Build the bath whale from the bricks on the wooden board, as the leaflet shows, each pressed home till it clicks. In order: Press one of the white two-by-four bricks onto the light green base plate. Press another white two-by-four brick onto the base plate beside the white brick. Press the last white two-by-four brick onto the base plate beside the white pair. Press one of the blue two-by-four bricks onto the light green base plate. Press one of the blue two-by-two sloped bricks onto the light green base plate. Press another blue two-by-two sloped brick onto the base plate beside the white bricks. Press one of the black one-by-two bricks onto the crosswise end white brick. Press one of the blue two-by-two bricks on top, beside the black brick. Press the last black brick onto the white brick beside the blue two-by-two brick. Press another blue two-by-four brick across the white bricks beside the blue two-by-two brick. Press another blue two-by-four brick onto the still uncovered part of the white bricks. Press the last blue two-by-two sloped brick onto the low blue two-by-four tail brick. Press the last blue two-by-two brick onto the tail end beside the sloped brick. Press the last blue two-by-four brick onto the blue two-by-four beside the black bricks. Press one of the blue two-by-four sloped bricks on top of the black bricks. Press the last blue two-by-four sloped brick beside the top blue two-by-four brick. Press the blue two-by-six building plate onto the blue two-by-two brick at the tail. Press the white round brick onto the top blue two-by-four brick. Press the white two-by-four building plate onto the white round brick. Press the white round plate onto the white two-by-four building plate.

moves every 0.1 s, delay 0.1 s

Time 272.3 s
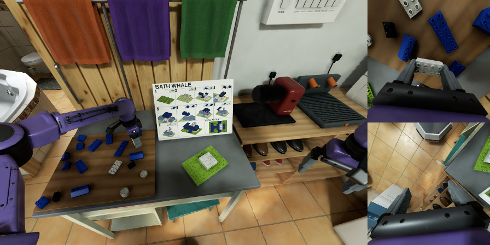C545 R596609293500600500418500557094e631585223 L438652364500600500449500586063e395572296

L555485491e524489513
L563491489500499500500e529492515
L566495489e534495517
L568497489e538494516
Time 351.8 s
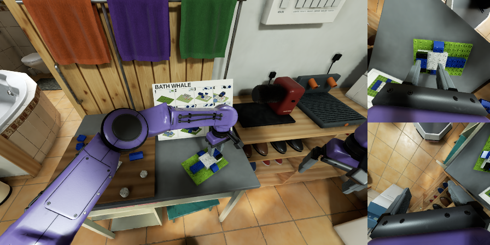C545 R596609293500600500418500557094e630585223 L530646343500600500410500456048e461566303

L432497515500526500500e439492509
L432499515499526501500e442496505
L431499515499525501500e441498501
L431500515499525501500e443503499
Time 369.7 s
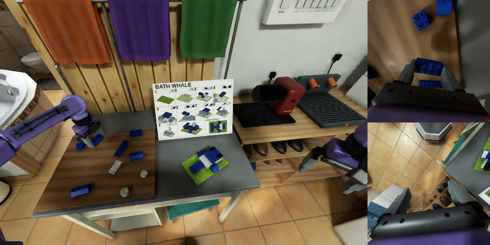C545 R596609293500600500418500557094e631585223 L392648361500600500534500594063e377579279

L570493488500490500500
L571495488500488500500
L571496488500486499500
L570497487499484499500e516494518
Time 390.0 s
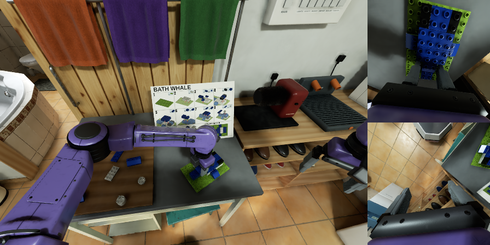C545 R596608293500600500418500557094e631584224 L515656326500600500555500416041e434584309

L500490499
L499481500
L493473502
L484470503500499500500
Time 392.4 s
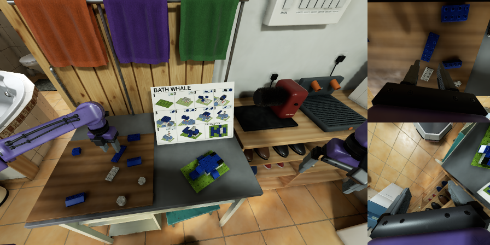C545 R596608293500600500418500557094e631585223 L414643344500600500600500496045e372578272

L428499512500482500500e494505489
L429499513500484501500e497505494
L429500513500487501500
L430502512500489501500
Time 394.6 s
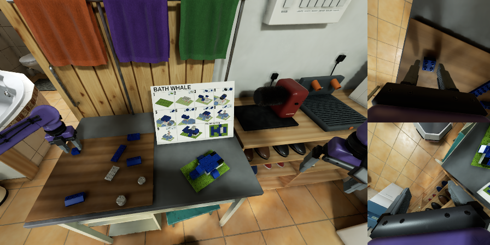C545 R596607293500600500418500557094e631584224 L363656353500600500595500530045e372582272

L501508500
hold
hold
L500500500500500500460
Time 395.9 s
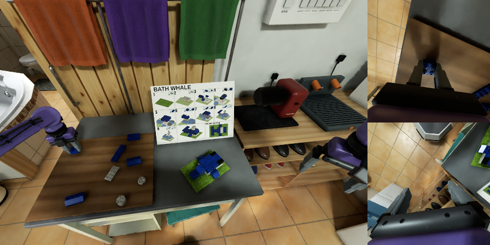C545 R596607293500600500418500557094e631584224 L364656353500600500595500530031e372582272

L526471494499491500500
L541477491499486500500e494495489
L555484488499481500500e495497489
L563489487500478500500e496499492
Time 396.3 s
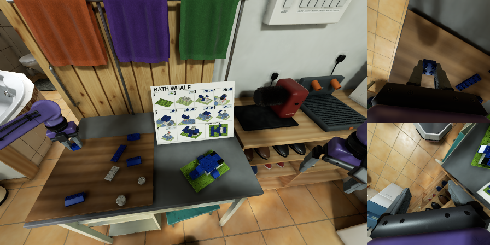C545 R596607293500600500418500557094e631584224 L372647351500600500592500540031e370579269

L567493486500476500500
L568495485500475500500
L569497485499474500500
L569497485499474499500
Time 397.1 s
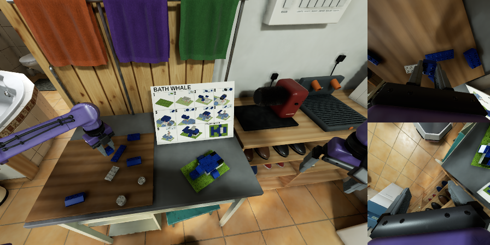C545 R596608293500600500418500557094e631584224 L419643341500600500553500585031e372577272

L568496486500475500500
L568497486500474499500
L568496486500474499500
L568497485500474499500e530487532
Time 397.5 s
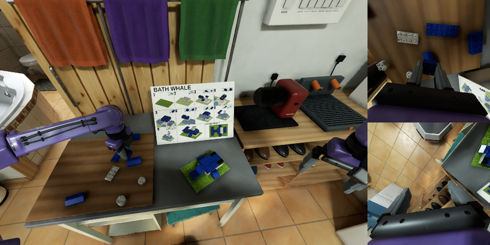C545 R596608293500600500418500557094e631584224 L438642337500600500531500595031e377574279

L568496485500474500500e534486533
L568496485500474500500e539486533
L568496486500474500500e543484532
L568496486500474499500e547484530
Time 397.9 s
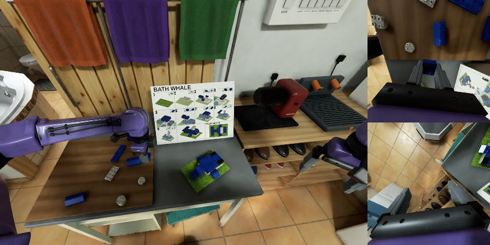C545 R596608293500600500418500557094e631584224 L460641332499600500502500600031e388569290

L568496485500475499500e551484528
L568496485500475499500e554484525
L568497485500475499500e557486522
L567499486500474499500e559487518
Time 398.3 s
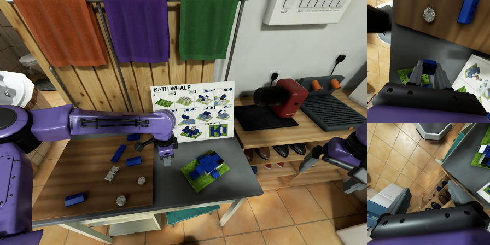C545 R596608293500600500418500557094e631584224 L482640327499600500474500596031e404563299

L564503487500476500500e558491514
L558508488500480500500e554496511
L543515491500486499500e542504508
L528520494500491499500e528508506
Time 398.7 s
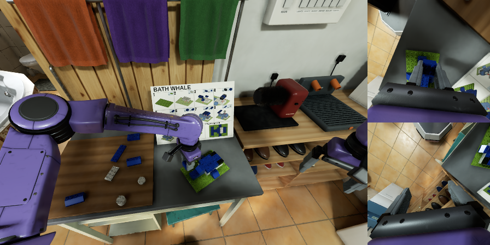C545 R596608293500600500418500557094e630584224 L504642322499600499448500586031e427560305

L513521498e515510504
L505517500e507509503
L501512500
L500507500
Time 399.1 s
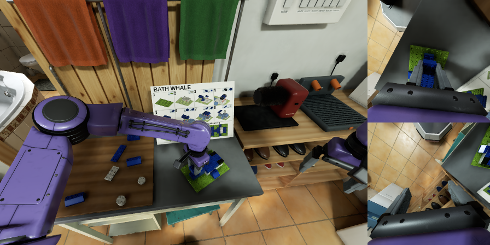C545 R596608293500600500418500557094e631584224 L508647321500600499445501584031e431562306

hold
L500502500
hold
hold
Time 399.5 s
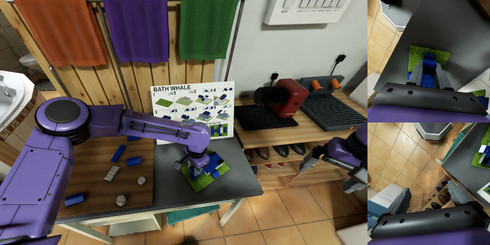C545 R596607293500600500418500557094e630584224 L508649322500600499445500584031e431563306

hold
L499502499
L499505498
L499508498
L500510499
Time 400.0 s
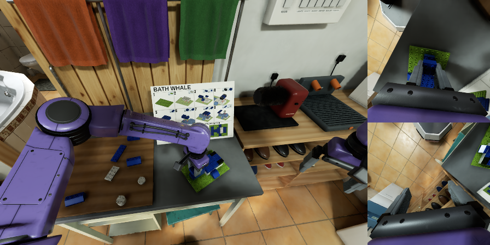C545 R596608293500600500418500557094e631584224 L508650321500600499445500584031e431563306

L501511500
L502511501
L501509501
L501508501
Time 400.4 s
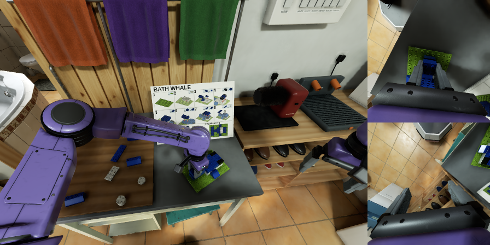C545 R596607293500600500418500557094e631584224 L508653321500600499445500584031e432565307

L500509501
L500511500e501509502
L499514500
L499516500
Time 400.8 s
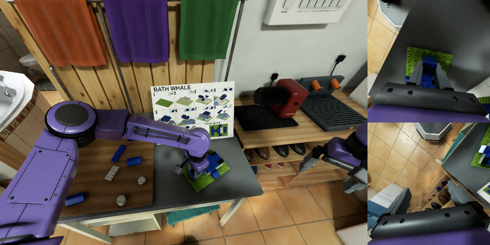C545 R596608293500600500418500557094e631584224 L509656322500600500445500584031e433567308

L499507500500500500500
L499501500
L499500500
hold
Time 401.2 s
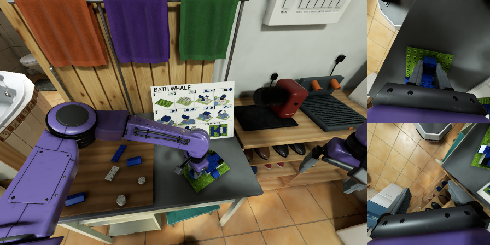C545 R596608293500600500418500557094e630584224 L508656322500600500445500584031e433567307

hold
hold
hold
hold
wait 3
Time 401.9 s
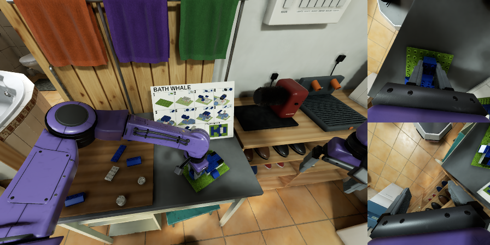C545 R596608293500600500418500557094e631584224 L508656322500600500445500584031e433567307

L500501500500499500510
hold
hold
hold
L500498500
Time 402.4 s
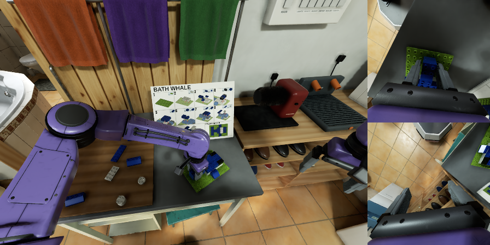C545 R596608293500600500418500557094e631584224 L508656322500600500444500583041e433567307

L500490500
L499481500e495492498
L494473504500498500500
L486471509500495500500
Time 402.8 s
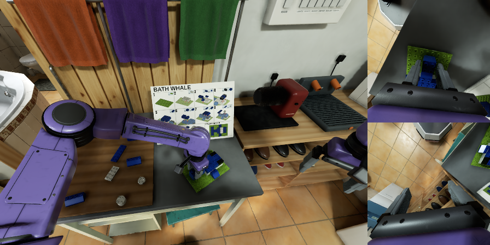C545 R596608293500600500418500557094e630584224 L508652322500600500444500583041e431565307

L472474519500489500500
L458480528499483500536e466489492
L447487535499478500500e461494491
L442492539500476500500e460497490
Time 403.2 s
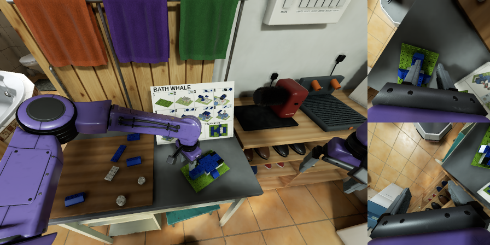C545 R596608293500600500418500557094e630584224 L499644328500600500434500575058e425560305

L440497540500475501500e464499490
L440498540500475501500e467501490
L440499541500475501500e471502490
L440498541500474500500e473503490
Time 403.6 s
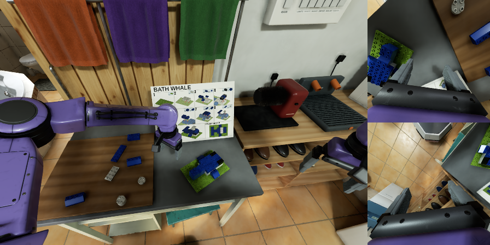C545 R596608293500600500418500557094e631584224 L480643341500600500416500554077e413560302

L439499541500474500500e477504491
L439498540500474500500e480505492
L439499540500475501500e484507494
L440498540500475501500
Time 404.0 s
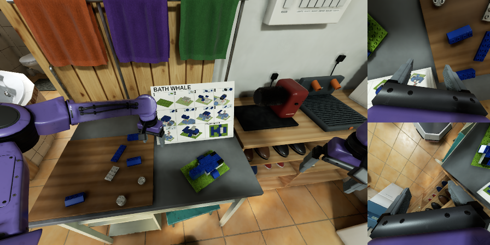C545 R596608293500600500418500557094e631584224 L460642355501600499404501527077e404561299

L439500541500475501500
L441502540501475500500
L445507537501477501500
L453513531501481501500e502516505
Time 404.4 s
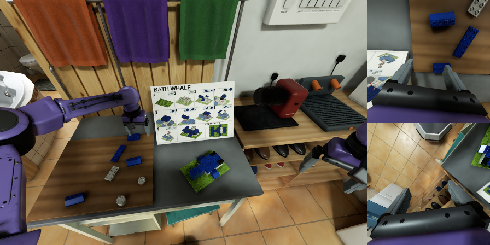C545 R596608293500600500418500557094e631584224 L441643368500600499400500499077e401564298

L467521522500487501500
L481526513
L492522506
L498515502
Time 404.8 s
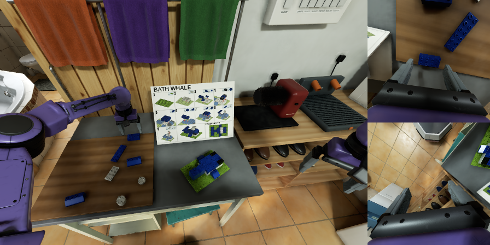C545 R596608293500600500418500557094e631584223 L430649375500600499401500484077e403569300

L500507500501500500500
hold
hold
hold
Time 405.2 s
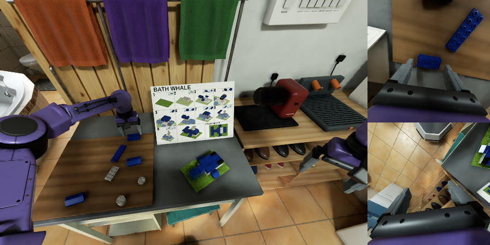C545 R596608293500600500418500557094e631584224 L430652376500600500401500484077e403571301

L500505499
L501510499
L500515498
L500517499
L500515499
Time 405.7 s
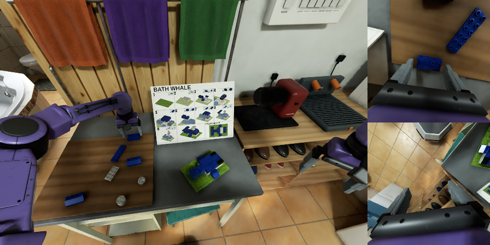C545 R596608293500600500418500557094e631584224 L430655375500600500401500484077e403572301

L500512500
L500507500
hold
hold
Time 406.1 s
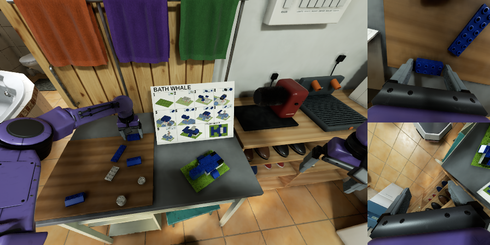C545 R596608293500600500418500557094e631584224 L430659375500600500401500484077e404574301

L500500500500500500460
L500500500500500500460
L500500500500500500460
L500500500500500500490
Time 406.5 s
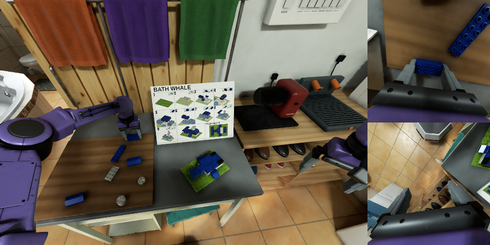C545 R596608293500600500418500557094e631584224 L430659375500600500401500484063e404574301

L500500500500500500490
L500500500500500500490
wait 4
L500491500
L501482500
L503472497e494488496
L508468492500501500500
L519470483500504500500
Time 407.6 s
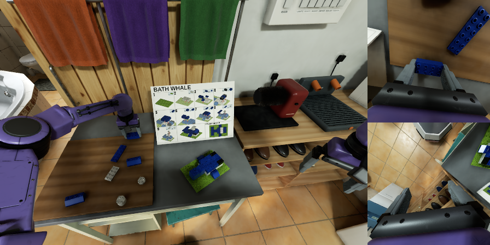C545 R596608293500600500418500557094e631584223 L430655375500600500401500484063e403571301

L530475473500507500500
L540482464499511500500
L546487458499513500500e493485492
L550491456499517500500
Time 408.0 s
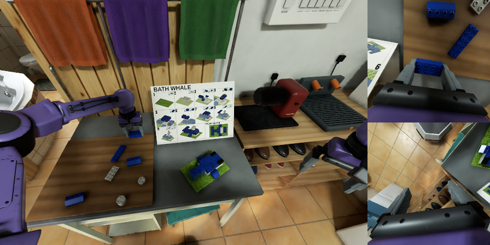C545 R596607293500600500418500557094e631584224 L440645366500600500400500492063e400563297

L552493456499521500500
L554494459499523499500
L556494461499525499500
L559495465500525499500e520495509
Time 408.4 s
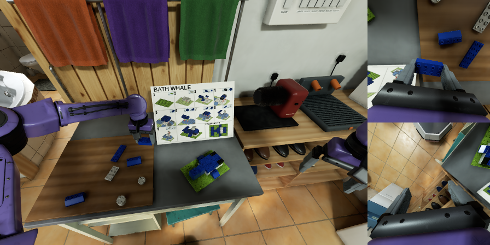C545 R596608293500600500418500557094e631584224 L457643352500600500401500515063e402560297

L560494468500526500500e525496511
L562495472500526500500e531497513
L563494476500526500500e537498514
L565494480500525499500e541501515
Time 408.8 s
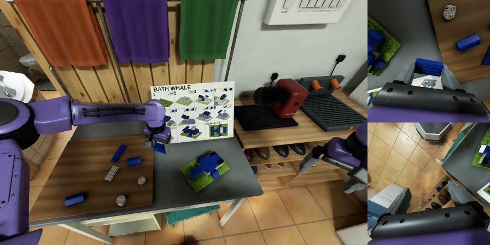C545 R596608293500600500418500557094e631584224 L474641343499600500408499540063e408558299

L566494484500525499500e545503514
L566494488500524499500e549505513
L567495492500523499500e553508511
L567496495500521500500e556510508
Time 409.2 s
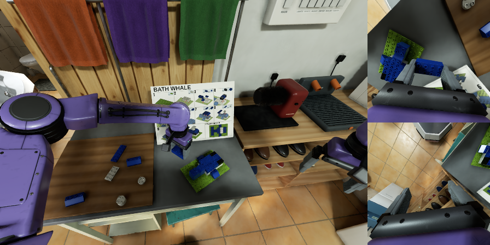C545 R596608293500600500418500557094e631584224 L495640337500600500423500564063e422559304

L567497497500518500500e558513505
L563501498500515500500e557516502
L557507498500511499500
L543514499500508499500
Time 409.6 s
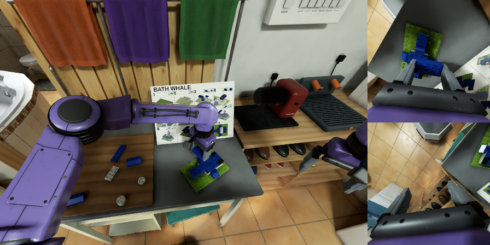C545 R596608293500600500418500557094e630584224 L517639335499600499439500579063e441563306

L527520500
L513520501
L504517501
L500512500
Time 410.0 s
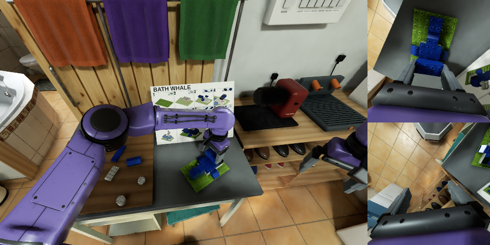C545 R596608293500600500418500557094e630584224 L528644335499600499445500584063e453568305

L499507501
hold
hold
hold
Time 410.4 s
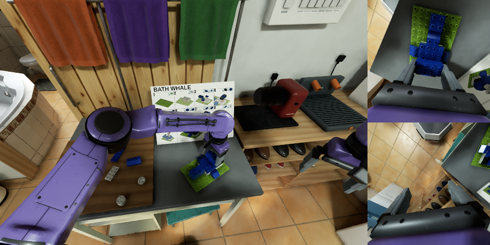C545 R596608293500600500418500557094e630584224 L528647335500600499445500583063e453570306

L499502499
L499504499
L499506499500501500500
L499507500
L500507500
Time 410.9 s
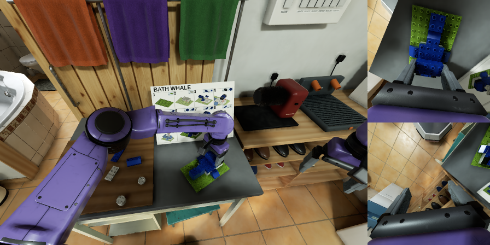C545 R596608293500600500418500557094e631584224 L528648335500600499445500583063e453570306

L500507500
L500509500e500508501
L499511499
L499516499
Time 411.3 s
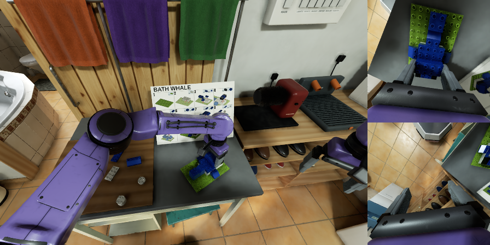C545 R596608293500600500418500557094e631584224 L528650335500600500445500584063e454571306

L499519499
L499514500
L499507500
L499506500499500500500
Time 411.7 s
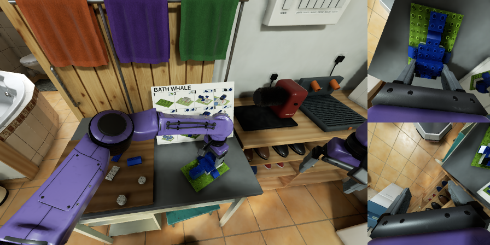C545 R596608294500600500418500557094e631584225 L529650336500600501445500584063e454572307

hold
hold
hold
L499503500
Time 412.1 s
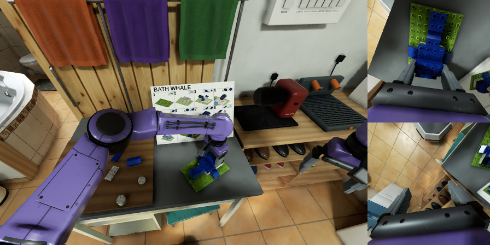C545 R596608293500600500418500557094e631584224 L528650335500600500446500584063e453571306

L499500499
hold
hold
L499501499
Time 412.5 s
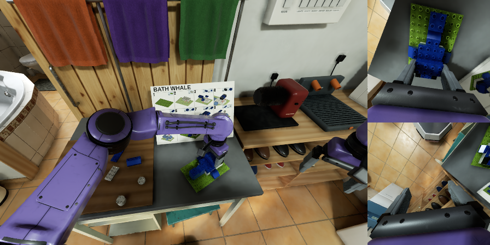C545 R596608293500600500418500557094e630584223 L528650335500600500446500584063e453571306

hold
L499502499
hold
L499506499
L500510499
L500515500
L500518500
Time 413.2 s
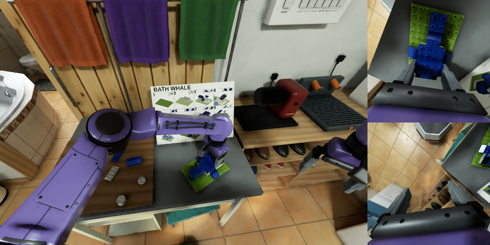C545 R596608293500600500418500557094e631584224 L528650335500600500445500584063e453571306

L500511500e500509501
L499503500
L499501500
hold
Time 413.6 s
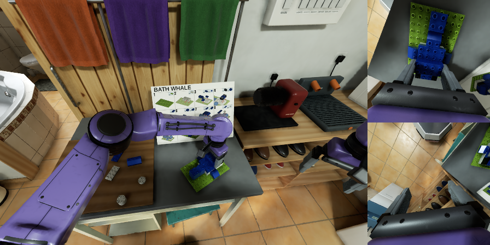C545 R596608293500600500418500557094e631584224 L528651335501600501445500584063e453572307

hold
L500501499
hold
hold
L500501499499499500510
